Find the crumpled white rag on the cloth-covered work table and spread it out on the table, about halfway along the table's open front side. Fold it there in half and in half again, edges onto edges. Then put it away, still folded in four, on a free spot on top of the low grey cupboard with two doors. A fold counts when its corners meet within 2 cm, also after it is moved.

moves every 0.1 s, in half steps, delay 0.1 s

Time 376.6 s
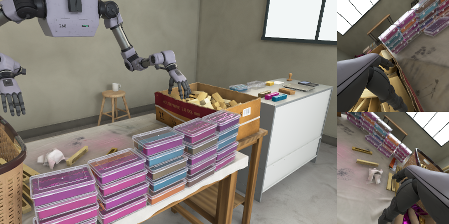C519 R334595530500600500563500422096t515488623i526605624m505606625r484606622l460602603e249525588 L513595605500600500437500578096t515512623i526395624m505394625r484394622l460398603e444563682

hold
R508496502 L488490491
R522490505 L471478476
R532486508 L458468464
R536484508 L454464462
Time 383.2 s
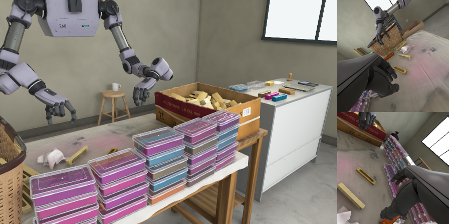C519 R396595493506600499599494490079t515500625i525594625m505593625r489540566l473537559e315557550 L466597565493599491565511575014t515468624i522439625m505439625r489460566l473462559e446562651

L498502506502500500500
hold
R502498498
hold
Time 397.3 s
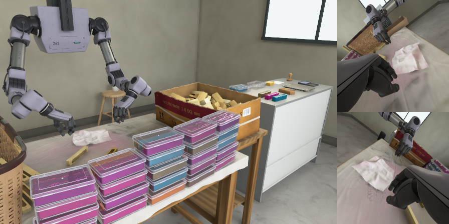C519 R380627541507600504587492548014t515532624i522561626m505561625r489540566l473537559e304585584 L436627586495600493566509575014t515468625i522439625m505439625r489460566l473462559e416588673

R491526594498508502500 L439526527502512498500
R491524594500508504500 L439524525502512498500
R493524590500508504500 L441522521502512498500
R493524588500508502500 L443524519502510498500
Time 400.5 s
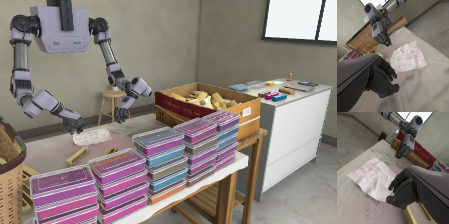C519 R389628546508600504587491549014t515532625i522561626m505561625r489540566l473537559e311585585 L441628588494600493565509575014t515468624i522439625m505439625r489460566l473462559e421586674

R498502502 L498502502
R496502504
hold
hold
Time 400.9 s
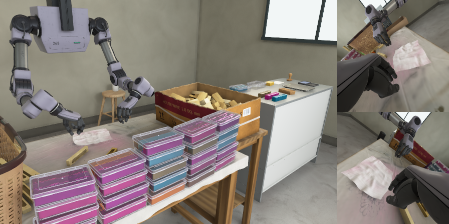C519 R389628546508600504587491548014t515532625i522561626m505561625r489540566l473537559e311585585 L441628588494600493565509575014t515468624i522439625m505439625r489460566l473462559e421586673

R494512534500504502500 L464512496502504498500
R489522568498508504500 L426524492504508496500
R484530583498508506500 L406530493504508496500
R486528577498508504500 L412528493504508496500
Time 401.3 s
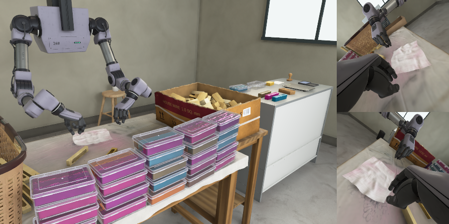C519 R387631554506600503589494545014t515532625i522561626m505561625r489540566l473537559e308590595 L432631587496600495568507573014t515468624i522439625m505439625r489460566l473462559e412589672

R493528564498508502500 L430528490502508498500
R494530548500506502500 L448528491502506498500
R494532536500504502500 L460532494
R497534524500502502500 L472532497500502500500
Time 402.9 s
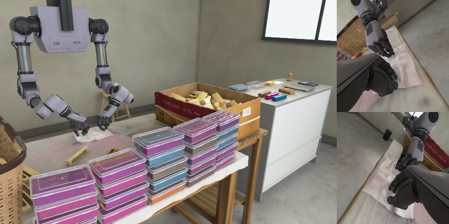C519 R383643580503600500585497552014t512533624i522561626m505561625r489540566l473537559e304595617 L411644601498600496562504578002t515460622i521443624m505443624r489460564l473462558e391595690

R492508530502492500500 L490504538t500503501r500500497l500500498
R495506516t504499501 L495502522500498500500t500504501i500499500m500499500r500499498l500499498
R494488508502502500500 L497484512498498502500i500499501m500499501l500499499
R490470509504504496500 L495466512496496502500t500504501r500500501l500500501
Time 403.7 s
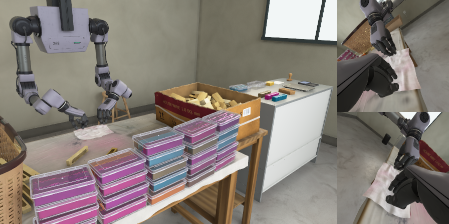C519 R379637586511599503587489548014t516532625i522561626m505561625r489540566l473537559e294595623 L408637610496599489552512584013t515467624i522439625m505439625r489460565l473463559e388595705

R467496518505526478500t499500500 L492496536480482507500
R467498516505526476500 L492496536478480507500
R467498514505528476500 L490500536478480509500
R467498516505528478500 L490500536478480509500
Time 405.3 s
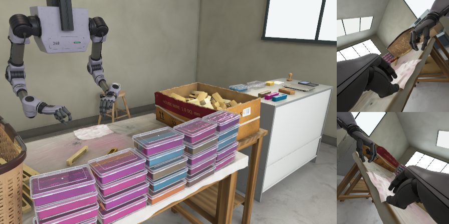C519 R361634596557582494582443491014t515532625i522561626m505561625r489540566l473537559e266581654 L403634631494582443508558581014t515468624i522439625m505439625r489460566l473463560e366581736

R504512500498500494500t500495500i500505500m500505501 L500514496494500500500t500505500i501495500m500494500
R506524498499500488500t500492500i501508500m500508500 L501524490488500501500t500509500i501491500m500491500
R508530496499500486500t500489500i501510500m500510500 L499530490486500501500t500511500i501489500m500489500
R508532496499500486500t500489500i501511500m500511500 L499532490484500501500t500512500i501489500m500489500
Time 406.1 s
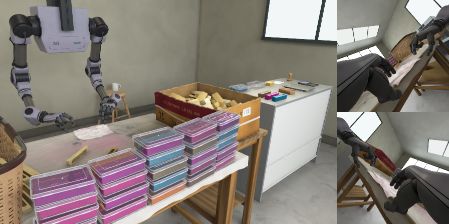C519 R364644596570571493570429493047t515516625i523578626m505578625r489540566l473537559e276586652 L403644627493571430507571570047t515484624i523422625m505422625r489460566l473463560e366586725

R514526499499500488500 L499528486488500501500
R516522497499500490500 L499522482492500502500
R522514495 L499512476496500500500
R526506497 L497506472498500500500
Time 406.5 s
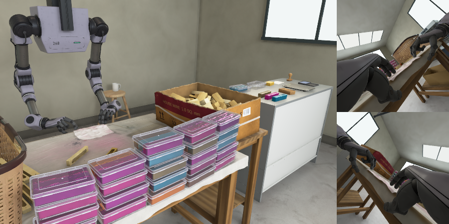C519 R367649595576564492564424494048t515515625i523578626m505579625r489540566l473537559e282589649 L402649624492565424506576564048t515485624i523421625m505421625r489460566l473463560e368589718

R530502498 L496502470
R528500497500500500500 L497500472
R518500499 L499500482
hold
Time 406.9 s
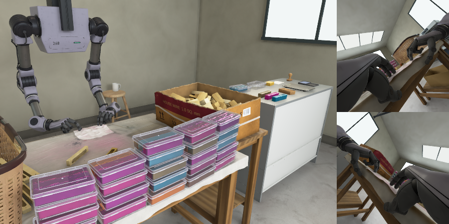C519 R373650595576564492564423494048t515515625i523579626m505579625r489540566l473537559e286590648 L402650617492564424506577564048t515485624i523421625m505421625r489460566l473463560e367590714

R500500502
hold
hold
hold
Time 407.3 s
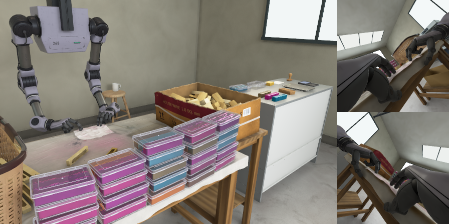C519 R373650595576564492564424494048t515515625i523579626m505579625r489540566l473537559e286590649 L402650617492564424506577564048t515485624i523421625m505421625r489460566l473463560e367590714

L500500502
hold
hold
hold
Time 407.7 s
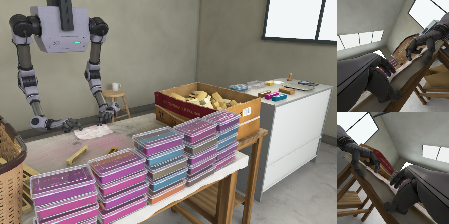C519 R373650595576564492564424494048t515515625i523579626m505579625r489540566l473537559e286590649 L402650618492564424506577564048t515485624i523421625m505421625r489460566l473463560e367590714

R500498498t500506500i500496500m500496500 L500498500t500496500i500504500m500504500
R500496500t500508500i499494500m500495500 L500496502t500495500i500505500m500505500
R500496500m500495500 L500494502t500495500i500505500m500505500
R498496500t500505500i499494500m500495500 Lt500496500i500505500m500505500
R498494500t500505500i499494500m500495500 L502496500t500496500i500505500m500505500
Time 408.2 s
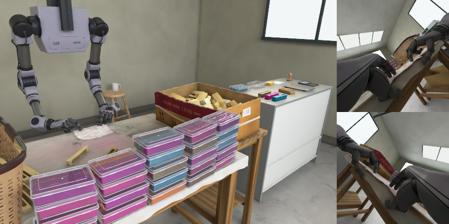C519 R373649595576564492564424494035t515523625i523572626m505573625r489540566l473537559e286590649 L402649618492564424506577564037t515480624i523427625m505427625r489460566l473463560e367590714

Ri499494500m500495500 L500494500i500505500m500505500
R500496502t500505500i499494500m500495500 L500494500t500497500i499505500m500505500
R500494502t500505500i499494500m500495500 L500496502t500496500i499505500m500505500
R500494500t500505500i499493500m500495500 L500496500i499505500m500505500
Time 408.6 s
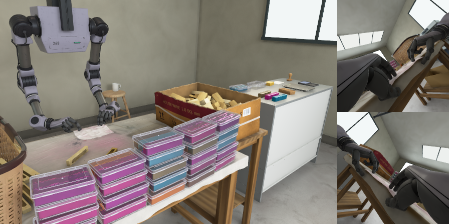C519 R373648595576564492564424494023t515528625i522566626m505567625r489540566l473537559e285590650 L402648618492564424506577564027t515476624i522433626m505433625r489460566l473463560e367590715

R500496498t500505500i499493500m500495500 L500494500t500496500i499506500m500505500
R498496498t500506500i499492500m500495500 L500494500t500496500i499506500m500505500
R498494498t500507499i499491499m500495500 L502494500t500496500i499506500m500505500
R500494500t500507499i499490499m500495500 L500496500t500496500i499506500m500505500
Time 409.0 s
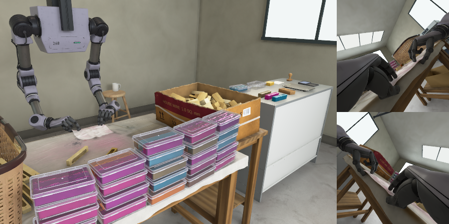C519 R373647595576564492564424494013t516532625i522560627m505561625r489540566l473537559e285589650 L402647618492564424506577564017t515471624i522440626m505439625r489460566l473463560e366589716

Rt499507499i499489498m500495500 L500496500t500496500i499506500m500505500
R502496498t499506499i499490498m500495500 L500494500t500495500i499507500m500505500
R500496498t499507499i500495498m500494500 L502494500t500495500i499507499m500506500
R500496498t499508499m500494499 L502494500t500494500i499508499m500506500
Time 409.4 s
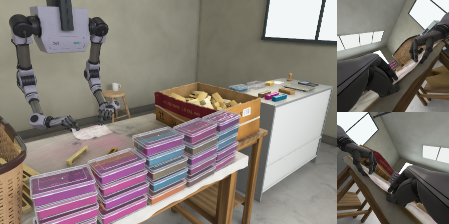C519 R372646595576564492564424493003t516536625i521553626m505555626r489540566l473537559e284589650 L402646618492564424506577564007t516468625i521446626m505445626r489460566l473463560e366589716

R502496498m500494499 Lt499494500i499507498m500506500
Rt499507499m500494499 L502498498t499493500m500506500
R502498496t499509499m500494500 Lt499492499
Lt499490499
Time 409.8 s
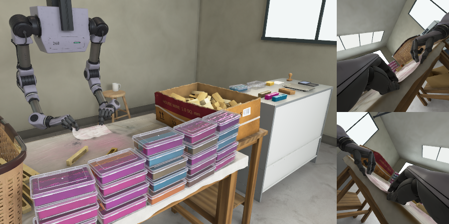C519 R372645595576565492564424493000t516538626i521553625m505551627r489540566l473537559e284589651 L402645619492564424506577564000t516466626i521451625m505449627r489460566l473463560e366589717

Rm500497499 Lt499489499m500503498
Rt500512496i499494498m500493496r500500499l500500499 Lt499488498
Rt500517494i499491498m500490495r500500497l500500497 Lt500490497m500506497
Rt501520492i499489497m500488494 L502500494t500485495i499506498m500509496r500500499l500500498
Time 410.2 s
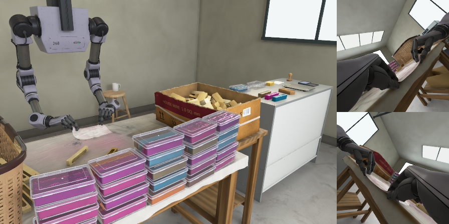C519 R372645595576564492564424493000t516540626i521553626m505551627r489540565l473537558e284589651 L402645619492564424506577564000t516463627i521450626m505448627r489460566l473463560e366589717

Rr500500497 Lt501479493i499509497m500511495r500500497
Rr500500497l500500498 Lt501477492i499510496m500512494l500500497
R506490492508500506500r500500497l500500498 L507488490508500504500r500500497
R511472487519500517500r500500497l500500498 L511470485519500515500r500500497l500500498
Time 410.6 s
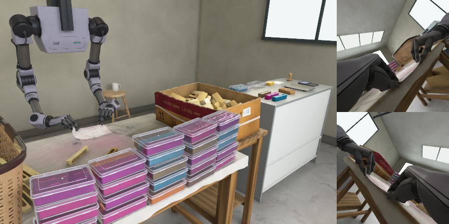C519 R372644595575566493566425492000t516540626i521552626m505548626r489540561l473538555e283589651 L401644619491566425505575566000t516463626i521450625m505452626r489460563l473463557e366589718

R517460477527500521500r500500497l500500498 L517456477527500521500l500500498
R522456469529502524500t500518494i499492497m500493496l500501498 L524450467529500526500t501481494i499508497m500506497r500500497l500500498
R524460465529500524500t501519493i499491496r500501498l500501498 L528456461529500526500r500499497l500500498
R524466465529500524500t501521493i499490496m500492496r500501498 L528464461529500524500t502481494l500499498
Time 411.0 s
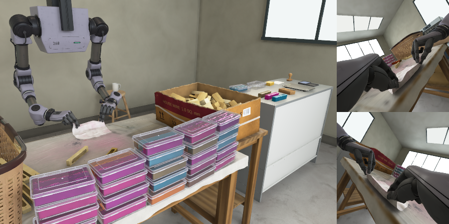C519 R376637590563578508577440478000t516540626i521552626m505547626r489540558l473538553e280589647 L405636613479577440494560580000t515462626i521451625m505453626r489460559l473463555e370589720

R528472461531500524500l500501498 L530470457529500526500t502479493i499509497m500507496r500499498l500499498
R532478456531500524500t501520493r500501498 L535476452529500526500t502479492r500499498l500499498
R532488454531500524500l500501499 L539486450529500526500
R530496453531500526500r500502499l500501499 L539496450529498526500r500499499l500499499
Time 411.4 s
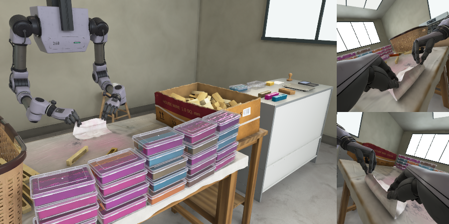C519 R381632582548584526586460467000t516541626i521553626m505548626r488542556l472539551e282593631 L411631604465584458486540591000t515462626i521450625m505453626r488458557l473461552e385593712

R530504455531500526500t501518494i499490497m500493496 L534506454531498526500r500499499l500499499
R528512457531500526500t501519493m500492495 L532514456531500526500
R528520463531500524500t501520493i499489496 L530522459531500526500l500499499
R524526469531500524500 L526530465529500524500
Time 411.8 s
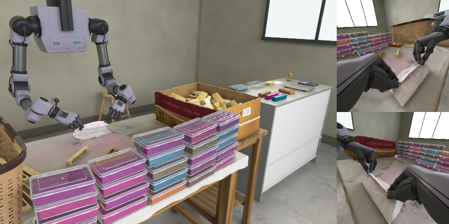C519 R387635574533583545591484461000t516541626i521553626m505548626r488543556l472540550e292594615 L418634595449583476480515597000t515462626i521450625m505453626r488457556l472460551e398595698

R517532477531500526500 L519536473529500524500
R513536483529500526500 L513540481529500524500
R509528488521500519500 L509530488523500519500
L504514496
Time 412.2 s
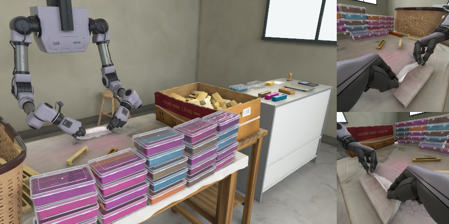C519 R389641571520576561591508460000t516541626i521553626m505548626r488543556l472540550e302593605 L420641591436577493479492598000t515461626i521450626m505453626r488457556l472460551e406593686

Rt501518494i499490497m500493496 Lt501482494i499509497m500506496
R496502504t500513496i499492497m500495497 Lt501486496i499507498m500504498
Rt500512496i499493497r500500501l500500501 Lt501488497i500506498r500500501l500500501
Rr500499501 Lm500504498
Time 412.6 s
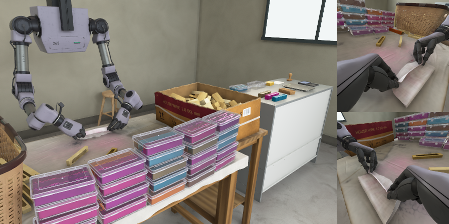C519 R389642571519576562591509460000t516540626i521552626m505548626r488543556l472540551e302593605 L420642592436576493479491597000t515461626i521449626m505453626r488457556l472460551e406593685

Rr500499502l500500502 Lr500500502
R502500500 L500500498t500488496
Rm500496498 Lr500501501l500501501
hold
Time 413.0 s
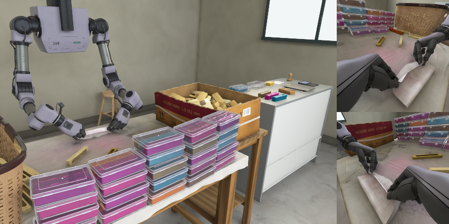C519 R389642571519576562591509460000t516540626i521552626m505547626r488542558l472540552e302593605 L420641591436576493479491597000t515461626i521449626m505453626r488457558l472460552e406593685

hold
hold
R488488509488502491500 L490486509489500489500
R477474519477500481500 L479470519477500481500
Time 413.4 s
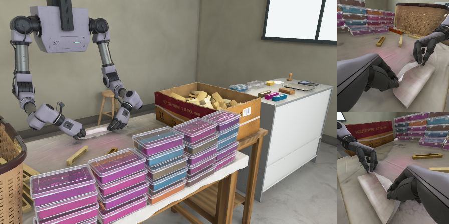C519 R389640571522578559591505460000t516540626i521552626m505547626r488542558l472540552e300593606 L420640591438578491479495598000t515461626i521450626m505453626r488458558l472461553e405593687

R469470528473500477500t500514496 L468464530473500479500
R471470529473500477500t500515495i499493497m500495497r500500499 L468466530473500479500t501486496i499507498
R476472529473500477500t501517495m500494497l500500499 L474468529473500477500t501485495i499508497m500505497r500499499l500499499
R476478531473500477500t501518494i499492497 L474476533471500478500t501483495m500506497
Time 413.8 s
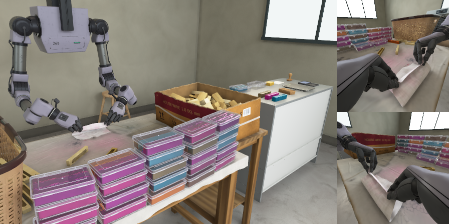C519 R384634576535584542590482461000t516540626i521551626m505547626r488542557l472540552e288594618 L415633597452584475480518596000t515461626i521449626m505453626r488458558l472461553e394595700

R476488537473500477500t501520493i499491497m500493496r500501499 L472486541471500478500t501482494i499509497m500507496r500499498
R476494541473500477500t501521492i499490496m500492495l500500499 L472492545473500479500t501480493i499510496l500500499
R476498543473500477500t501519494i499491497m500493496 L472498545473500479500m500508496
R480502537477500479500t501520493i499490496 L474502539475500481500
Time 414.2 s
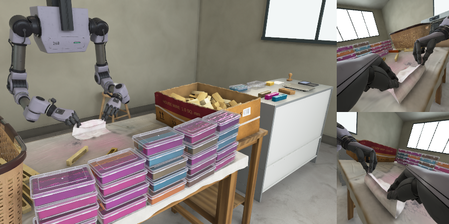C519 R379632584549583525585460467000t516541626i521552626m505548626r488543556l472540551e280592632 L410631605465583457485540590000t515461626i521450625m505453626r488457556l472460551e383593713

R496502506494500496500t501521493m500492496 L494502508494500496500
R515498473515500513500t501516495i499491497m500494497 L517498473515500513500t501481493i499508497m500506496
R531496451525500521500t500514495i499492497 L535496446525500521500t502480493i499509497m500507496
R528502453527500523500t501516495i499491497 L535502448527500521500t502479493
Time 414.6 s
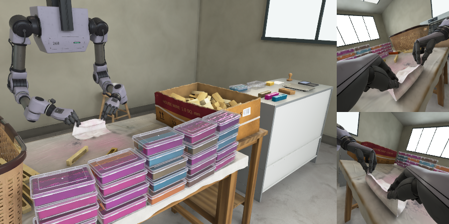C519 R381632581545584530587465465000t516541626i521552626m505548626r488543556l472540551e282593628 L411631602461584461483535592000t515462626i521450625m505453626r488457556l472460551e386594710

R520512465529500524500t500512496i499493497m500495497 L526514461529500524500
R518518469529500524500t500514496 L522522467529500524500i499510496
R518522469527500523500t500516495i499492497m500494497 L522526467529500524500
R516526471527500523500t500514495m500495497 L520532471529500524500
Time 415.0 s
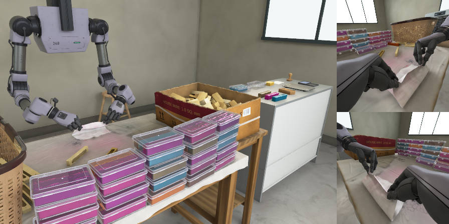C519 R384636575531582547591488460000t516540626i521552626m505547626r488543556l472540551e290594615 L415635595447582479479512597000t515461626i521449626m505453626r488457556l472460551e397595696

R511532481527500523500t500513496i499494498m500496497 L515538479529500522500
R509534486525500521500t500514496i499493498m500495497l500500501 L509538486525500519500t501482494i499509497m500507496
R504522492517500515500t500513496i500494498m500496498 L506524492515500513500t502481493i499510496
Rr500499501 Lt501482494
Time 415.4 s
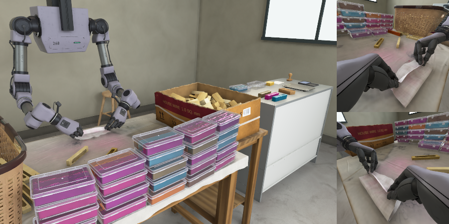C519 R386642572520576561591508460000t516541626i521553626m505548626r488543556l472540552e298593606 L417642592436576493479492597000t515461626i521450626m505453626r488457556l472460551e404594687

L500500502502500500500t501487495i499507497m500505497
Lt501488496i500506498m500504498r500500501
Rr500500501 L500500500l500500501
R502500498 Lr500501502
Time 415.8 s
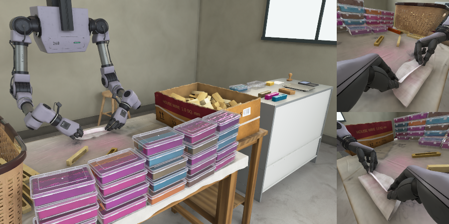C519 R386642572520576562591509460000t516541626i521553626m505548626r488542557l472540552e298593606 L417642592436576493479491597000t515462626i521450625m505453626r488457556l472460551e404594686

Rl500499501
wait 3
Rt500511497i499494498m500496498 Lt500488497i500504499m500503498l500501501
Rt500503498i500500499m500504499r500499503l500499502 Lt500495498i500497500m500496499r500501503l500501503
Rt499493499i501509500m500513500r500498506l500499505 Lt500505499i501489501m500486500r500502506l501502506
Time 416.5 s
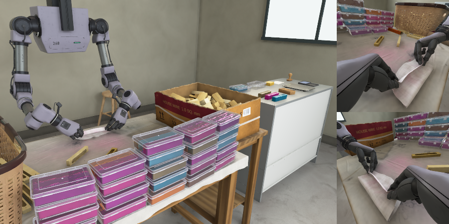C519 R386642572520576562591509460000t516541626i521553626m505548626r488542558l473539553e299593606 L417642592436576493479491597000t515461626i521450626m505453626r488458558l472461552e404594686

Rt499488498i501512499m500516499r500498507l500498506 Lt500511498i501487500m500483500r500502507l501502506
Rt499486499i501515500m500515500r500499505l500499505 Lt500513499i502483500m500485500r500501506l500501504
Rt500491500i501507500m500508500r500500503 Lt500508500i501492500m500493500r500500503l500500502
Rt500497500i500502500m500503500 Li500497499
